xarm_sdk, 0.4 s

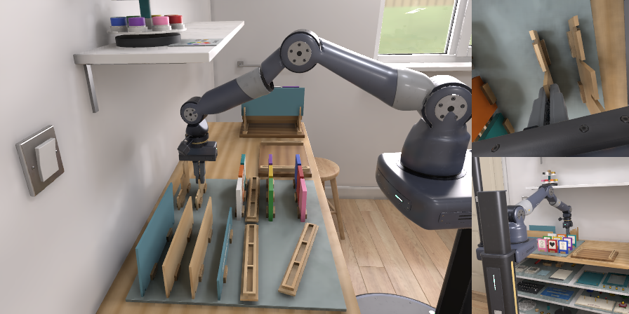R 674 -181 72, 0 -1 -100, 99 -12 0, 4. Base. Camera 595 812 581, -3 -91 -40, -100 5 -2
arm.set_servo_cartesian([674.0, -181.3, 72.1, -180.0, 0.6, 82.9])
arm.set_gripper_position(29)
base.move(0.0, 0.0, 0.0)

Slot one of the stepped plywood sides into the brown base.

arm.set_servo_cartesian([670.6, -193.5, 113.7, -180.0, 0.6, 83.5])
arm.set_gripper_position(0)
base.move(-0.1, 0.0, 0.0)
